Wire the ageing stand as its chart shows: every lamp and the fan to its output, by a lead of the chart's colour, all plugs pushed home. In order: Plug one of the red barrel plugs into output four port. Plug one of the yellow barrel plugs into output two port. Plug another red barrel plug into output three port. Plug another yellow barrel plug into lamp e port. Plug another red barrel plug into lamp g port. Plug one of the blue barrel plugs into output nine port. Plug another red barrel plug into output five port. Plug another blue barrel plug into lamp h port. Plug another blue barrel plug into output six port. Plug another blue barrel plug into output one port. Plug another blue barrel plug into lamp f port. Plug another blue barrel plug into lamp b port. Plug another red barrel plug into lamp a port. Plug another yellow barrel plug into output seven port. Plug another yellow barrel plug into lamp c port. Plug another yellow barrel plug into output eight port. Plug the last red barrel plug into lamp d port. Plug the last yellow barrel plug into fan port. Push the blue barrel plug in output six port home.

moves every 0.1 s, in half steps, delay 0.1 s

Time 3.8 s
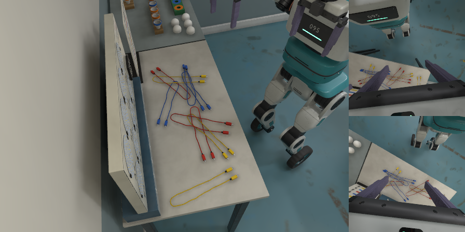C554 R545671501500600500551500414128e568638564 L609658435500600500552500414128e667626401

hold
B500500505
B500500516
B500500532
R501500497 B500500547
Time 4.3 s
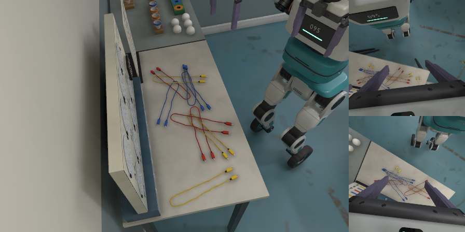C554 R545671497500600500554500416128e567638562 L612658433500600500554500416128e669626401

L503500496 B500500558
R501500497 B500500565
R501500497 B500500568
B500500567
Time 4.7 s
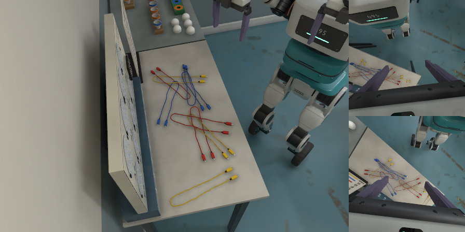C554 R548671474500600500569500427128e559638543 L626658423500600500569500427128e686626402

B500500561
B500500552
B500500540
R499500503 B500500525
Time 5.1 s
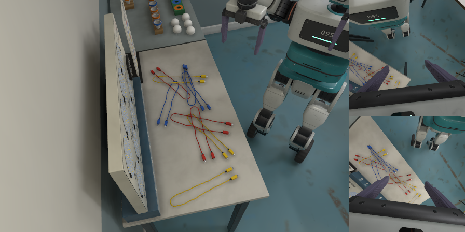C554 R556671452500600500580500440128e554638521 L641658416500600500581500441128e706626406

L498500501
R497500504 L496500502 B506500500
B516500499
B528500500
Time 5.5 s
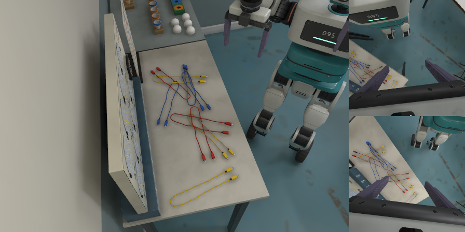C554 R556671448500600499582500443128e551638514 L642657414500600499582500443128e708626406

B538500500
B546500501
B553500501
B559500500
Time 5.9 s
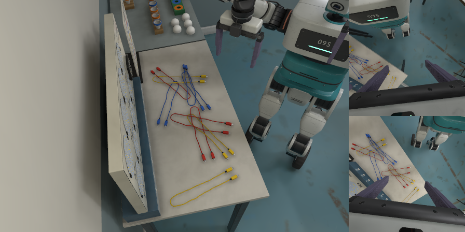C554 R546671434500600500582500443128e544638503 L633658400500600500582500443128e700626395

B563500500
B565500501
B565500501
B564500500
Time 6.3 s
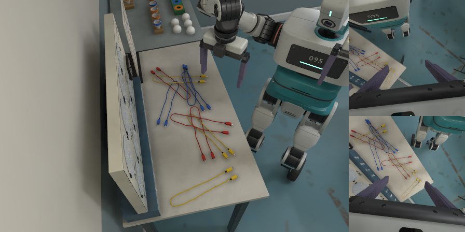C554 R528671407500600500582500443128e524638474 L614658373500600500582500443128e681626366

B561500500
B556500500
B550500500
B542500500
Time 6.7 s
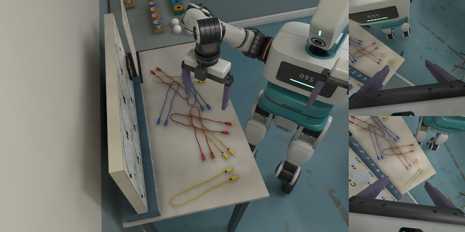C554 R513671386500600500582500443128e509638453 L600658352500600500582500443128e666626345

B533500501
B523500501
B513500500
B504500496
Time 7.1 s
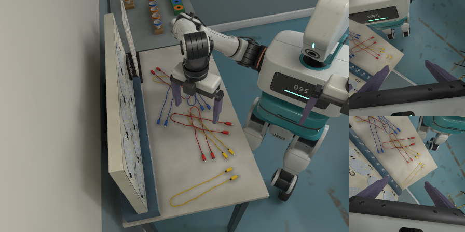C554 R507671377500600500582500443128e503638444 L594658343500600500582500443128e660626336

B499500484
B499500467
R497500504 B500500451
L496500500 B501500442
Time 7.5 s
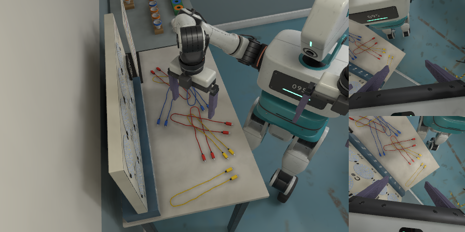C554 R504671386500600500578500438128e504638450 L588658346500600500578500438128e655626335

B501500440
B500500445
B500500455
B500500471
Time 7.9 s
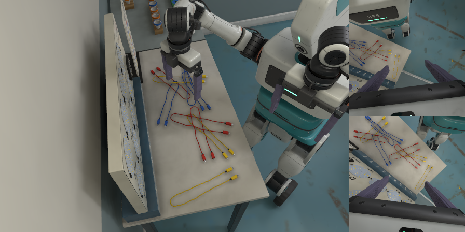C554 R497671409500600500565500424128e510638475 L572658354500600500565500424128e634626330

B500500489
R500500496
L504500498
hold
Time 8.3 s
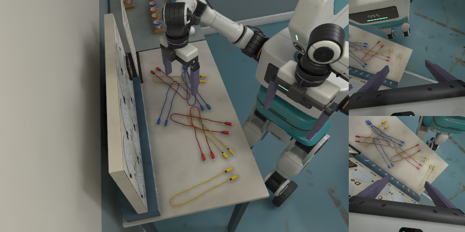C554 R497671411500600500563500423128e511638477 L570658355500600500564500423128e632626330

R501500502
hold
hold
R500502500500500500460 L499502498500500500460
R504518498500502500460e501498506 L499516489502496499460e509500496
